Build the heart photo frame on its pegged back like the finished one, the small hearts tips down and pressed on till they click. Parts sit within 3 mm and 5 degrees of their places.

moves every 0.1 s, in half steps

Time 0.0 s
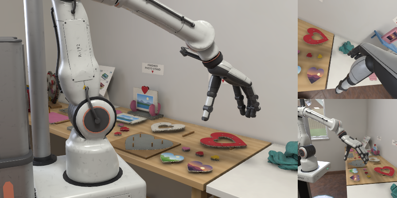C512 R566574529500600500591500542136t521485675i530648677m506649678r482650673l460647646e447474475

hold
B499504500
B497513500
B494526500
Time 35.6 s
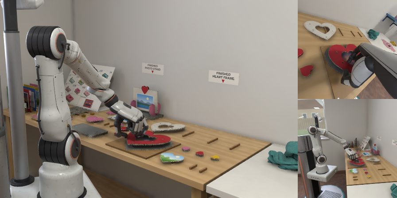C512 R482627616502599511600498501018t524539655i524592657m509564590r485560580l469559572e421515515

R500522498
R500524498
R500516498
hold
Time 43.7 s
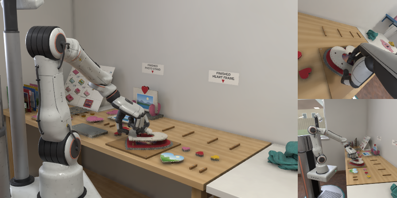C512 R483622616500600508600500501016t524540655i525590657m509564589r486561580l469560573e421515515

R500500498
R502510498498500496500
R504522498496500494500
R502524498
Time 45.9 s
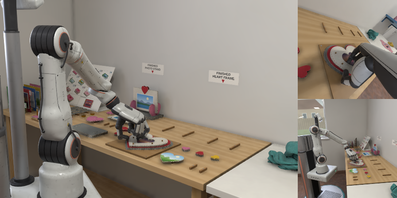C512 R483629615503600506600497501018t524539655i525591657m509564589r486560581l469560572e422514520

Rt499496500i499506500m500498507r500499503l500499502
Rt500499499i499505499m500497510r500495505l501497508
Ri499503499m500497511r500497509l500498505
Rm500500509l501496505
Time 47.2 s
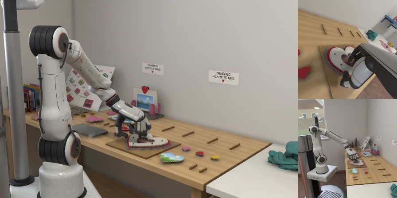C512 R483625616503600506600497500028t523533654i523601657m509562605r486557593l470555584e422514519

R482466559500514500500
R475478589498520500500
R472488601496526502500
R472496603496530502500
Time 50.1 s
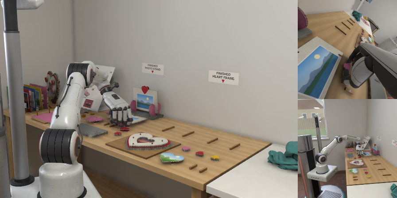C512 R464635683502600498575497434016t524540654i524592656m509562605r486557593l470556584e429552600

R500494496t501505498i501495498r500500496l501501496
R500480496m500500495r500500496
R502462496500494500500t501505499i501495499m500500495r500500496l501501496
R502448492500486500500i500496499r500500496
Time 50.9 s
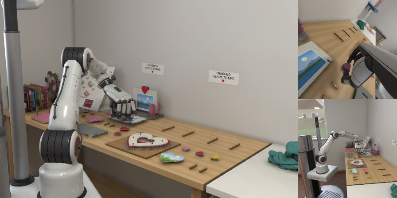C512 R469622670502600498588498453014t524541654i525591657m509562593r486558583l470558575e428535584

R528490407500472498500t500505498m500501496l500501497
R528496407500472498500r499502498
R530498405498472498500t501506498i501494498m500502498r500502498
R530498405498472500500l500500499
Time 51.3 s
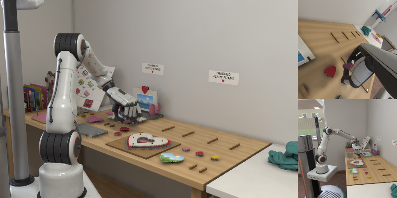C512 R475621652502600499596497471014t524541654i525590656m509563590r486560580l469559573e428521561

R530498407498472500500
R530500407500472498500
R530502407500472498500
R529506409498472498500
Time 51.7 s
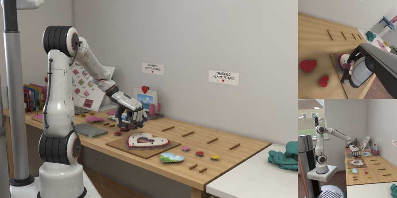C512 R482622630502600500600498495015t525541654i525590656m509564589r486560580l469559572e427515537

R523510425498474498500
R514520453500476498500
R507520478500484498500
R504510492498494500500
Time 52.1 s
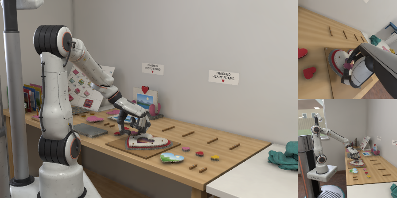C512 R485626621503600500599497511015t525541654i525590656m509564590r486560580l469559572e424514524

hold
R500498500500500500500t500504499i500496498m500500499r499501499
Rt500503500i500497499m500500501r500500501l501500501
Rm500499503r500500502l501499502
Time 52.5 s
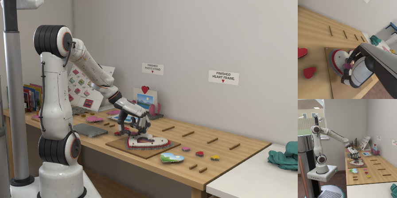C512 R485625621503600499599498511015t524541655i525590656m509564590r486560580l469559573e424514524

R500502498500498500500m500499504r500499503l501499503
R500506500500492500500m500499504r500499503
R500510500500490500500
R500510498
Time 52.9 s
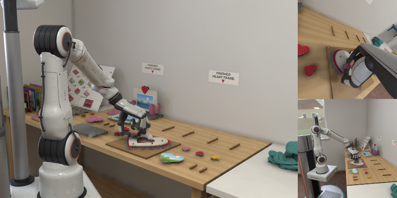C512 R485627622503600499599498515015t524541655i525590656m509563594r486559583l469558575e424514524

R500510498500498500500l501499501
R500508498r500500501
R502506498
Rt500503499
R500502498t500504499
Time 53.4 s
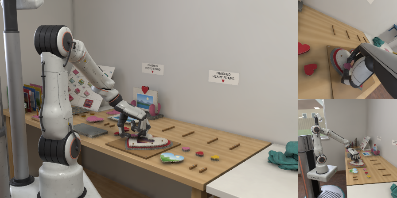C512 R485629622503600499599498516014t524541655i525590656m509563594r486559584l469557576e424514525

Ri500496499m500500499r500500499l500501499
Rt501505499i501495499m500501498r499501497l500501498
Rt500503499i500497499m500500499r500501499l500500499
R500500498t500501500i500499500m500500501r500500501l500499501
Rt500499500i500501500
Rt500498500i500502500
Rt500497500i500502500
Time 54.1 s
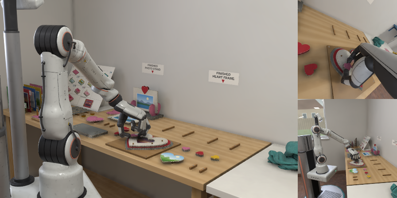C512 R485629622503600499599498516016t524540655i524592657m509563594r486559584l469557576e424514525

Rt500497500i500503500
Rt499494500i499507500m500499504r500499503l501500502
Rt499496500i498508500m500499507l501498504
Ri499507500m500499508l501498504
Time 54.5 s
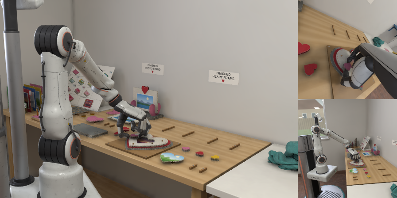C512 R484629622503600499599498516024t524535654i524598656m509562598r486558587l469556578e424514525

Ri500503500m500500506r500500503l501498504
Ri500499500m500500504r500500503l501500503
hold
Ri500498500r500500503l500500502
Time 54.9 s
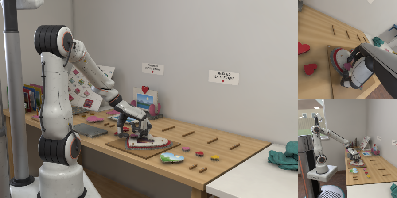C512 R485629622503600499599498516025t523534655i523599656m509562605r486558591l470555583e424514525

Rm500500501l500500502
Rr500499502
R502490498t500498500i500502500r500499502
R504472496
R520462489
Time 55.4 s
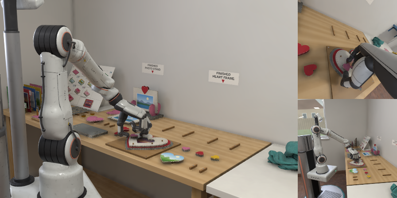C512 R485626621503600499599497516027t523533655i523600656m509562605r486557593l470555584e423514523

R551470476500498500500
R579480465
R589488461500496500500
R586494459502496498500
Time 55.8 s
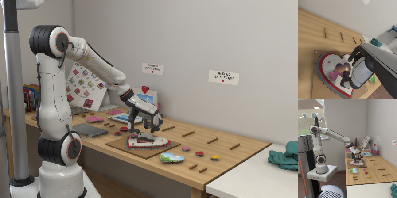C512 R499621615502600499598499518028t523532655i523601656m509562605r486557593l470555584e421514521

R586496459502496496500
R589498461500496496500
R587500461
R587502461500498498500
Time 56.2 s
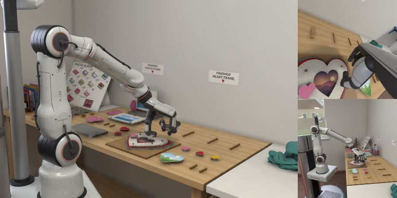C512 R518621607502600500598498521028t523532655i523601656m509562605r486557593l470555584e422514524

R589500461500496498500
R587506461500496496500
R585514461500498496500
R569524467500498498500
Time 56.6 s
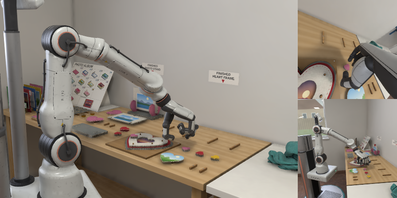C512 R537623599502600500597498524028t523532655i523601656m509562605r486557593l470555584e429514530

R539536480500496498500
R512536494
hold
R498504500
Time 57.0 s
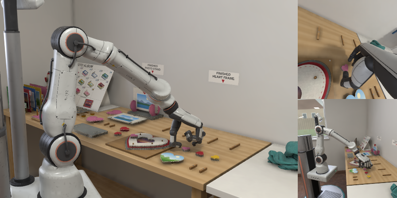C512 R542630597502600500597498526028t523532655i523601656m509562605r486557594l470555584e434515533

hold
hold
R498516498t501508500i500495500
R498530496
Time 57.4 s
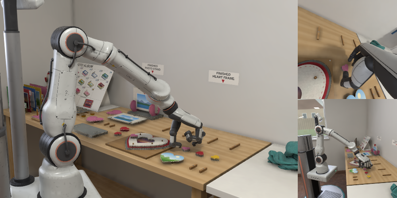C512 R542631596503600500597497526026t523533655i523600656m509562605r486557593l470555584e434515533

R498526498i501495500
R500512498i500495500
Ri501495500
Rt500501500i500495500
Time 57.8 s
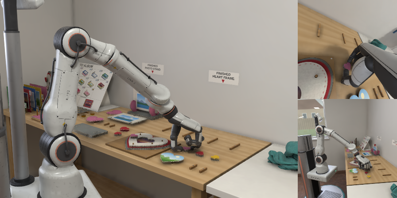C512 R542634596503600500597497526017t524540654i524594656m509562605r486557594l470555584e436515534

Rt500502500i500495500
Rt500499500i500499500
Rt500501499i500498499m500500498r500500498l501501498
R498500498t500504498i501496498m500499495r500500496l501501496
R498490498
R498476498500502500500t501506499i501494499m500500495r500500496l501501496
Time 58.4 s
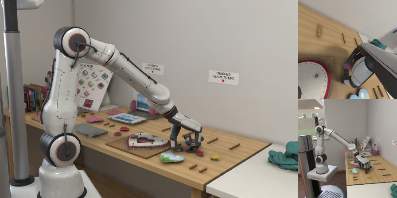C512 R542634596503600500597497526014t524540654i525591656m509561601r486557590l470556581e436515534

R496456498500506500500m500500495r499500496l501501496
R488446500500510500500i501494498r499500496
R466452505500512500500m500500496r500501496l500501497
R442462508500514500500m500500496r500501496l500501497
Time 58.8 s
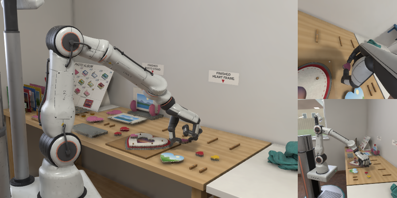C512 R539624597503600500598497519014t524541654i525590656m509561596r486557585l470557577e430514530

R426476511500516500500
R420488511500516500500t500506498m500501496r500501496l500501497
R418498511498516502500
R418502513498516502500
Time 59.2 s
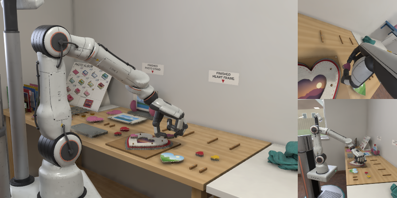C512 R522621599504600500600496507014t524541654i525590656m509562591r486559581l469559573e421514524

R420506513500516502500m500502498r499502499l500501499
R424512511500516504500
R446520508500514504500
R472526505498510504500
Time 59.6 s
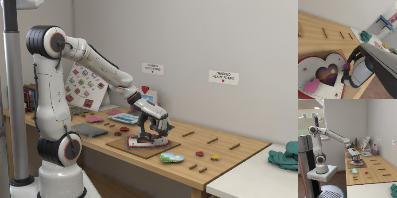C512 R507623602505600500600495495015t524541654i525590656m509564589r486560580l469560572e420514520

R488520500498506504500
hold
R500500498
hold
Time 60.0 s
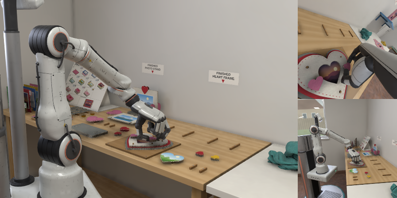C512 R506625602503600499600497493015t524541654i525590656m509564589r486560580l469560572e421514522

hold
R500504500
R500508502
R500510500
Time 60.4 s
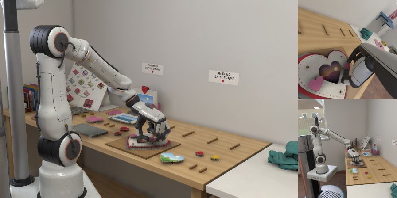C512 R506626602503600499600497493015t524541654i525590656m509564589r486560580l469560572e422514522

R500508498
R500508498
R500508498
hold
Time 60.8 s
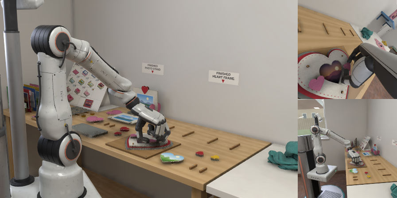C512 R506628602503600499600497493015t524541654i525590656m509564589r486560580l469560572e422514523

hold
R500500500
hold
Rt501504499i501496499r500501499
R500498498t500501500i500499500
Rt500499500i500501500r500499500
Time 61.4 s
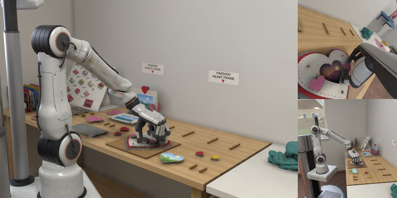C512 R506628602503600499600497493016t524541654i525591657m509564589r486561580l469560572e422514523

Rt500499500r500499500
Rt500498500i500502500
Rt500497500i500502500
Rt499493502i499506500m500499502r500500502l500499502
Rt499495500m500499508r500499505
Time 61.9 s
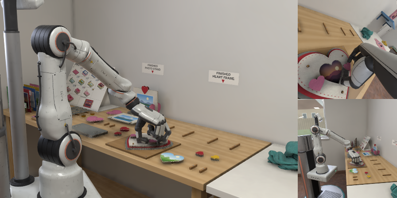C512 R506628602503600499600497493024t524535655i524596657m509563590r486559581l469559573e422514523

Rt500498500m500497511l501497507
Rt500500499m500498511r500498509l502496506
Ri500501500m500500508l501498507
Rr500499506l501499506
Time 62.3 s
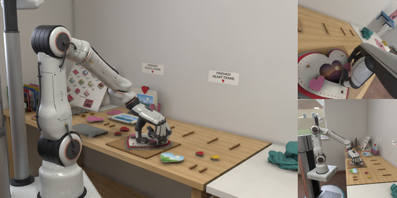C512 R506628602503600499600497493025t524534655i524599657m509562603r486557590l470555581e422514523

Rm500501503
Rr500500503
hold
hold
R502480498t499498500i499502500
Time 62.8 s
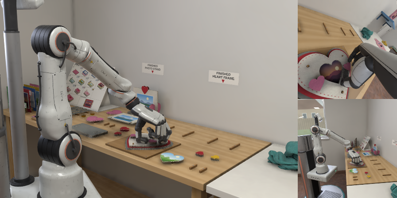C512 R506628602503600498600497493025t524534655i524599657m509562605r486557594l470555584e422514523

R512464494500498500500
R541464482500490500500t500498500
R571478471500480500500
R585488467500468500500
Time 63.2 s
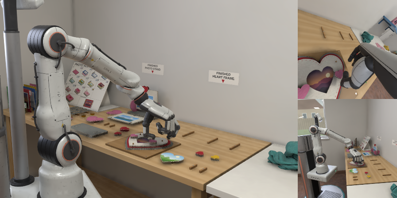C512 R516622598502600499600498504028t523532655i523601657m509562605r486557594l470555584e420514521

R585492465502462500500
R571494469502464498500
R553496476502470498500
R545498482502474498500
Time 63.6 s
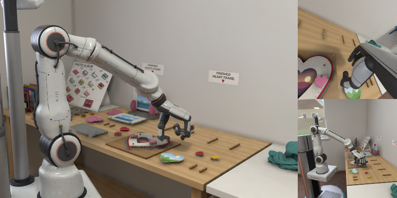C512 R530621593501600500596499529028t523532655i523601657m509562605r486557594l470555584e421514524

R545498482502474498500
R543500482500474498500
R541500482500476498500
R541500482502478498500
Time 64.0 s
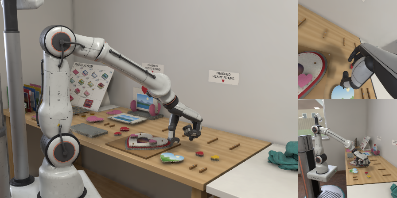C512 R540621589502600500589499546028t523532655i523601657m509562605r486557594l470555584e426514528

R541500482502478498500
R541504482500476500500
R545506480500474500500
R549510480502472498500
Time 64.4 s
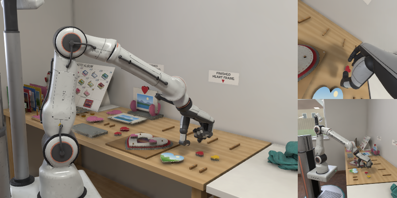C512 R548623586501600500580499560028t523532655i523601657m509562605r486557594l470555584e435515530

R549514480502472498500
R534526487500474498500
R516536493500478498500
R502526498502488498500
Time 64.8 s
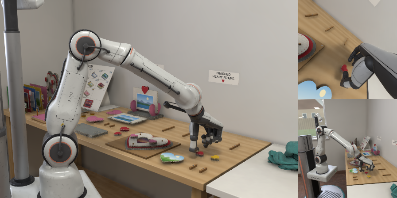C512 R556629583501600501566498575028t523532655i523601657m509562605r486557594l470555584e447517532

R498508498502496500500
hold
hold
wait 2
R498500500
